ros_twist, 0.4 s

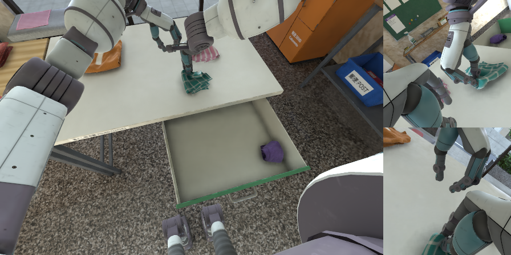R 747 -143 842, -7 1 -100, 100 -5 -7, 0, tips 20 47 153, 30 62 155, 5 60 154. L 856 -83 893, -4 -13 -99, 26 95 -14, 27, tips 21 -34 153, 30 -82 154, 5 -82 154. Base. Head -15 64. Camera 201 -16 1354, 42 -11 -90, -26 -97 0

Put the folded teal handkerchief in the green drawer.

right_twist: {linear: {x: 0.023, y: 0.019, z: -0.014}, angular: {x: 0.00, y: 0.15, z: 0.00}}
right_gripper: {position: 0.000}
right_thumb: {thumb_x: 0.000, thumb_y: 0.000, thumb_z: 0.000}
right_index: {index_x: 0.000, index_y: 0.000, index_z: 0.000}
right_middle: {middle_x: 0.000, middle_y: 0.000, middle_z: 0.000}
left_twist: {linear: {x: 0.000, y: 0.000, z: 0.000}, angular: {x: 0.00, y: 0.00, z: 0.00}}
left_gripper: {position: 0.028}
left_thumb: {thumb_x: 0.000, thumb_y: 0.000, thumb_z: 0.000}
left_index: {index_x: 0.000, index_y: 0.000, index_z: 0.000}
left_middle: {middle_x: 0.000, middle_y: 0.000, middle_z: 0.000}
cmd_vel: {linear: {x: 0.000, y: 0.000}, angular: {z: 0.000}}
head: {pan: 0.00, tilt: 0.00}
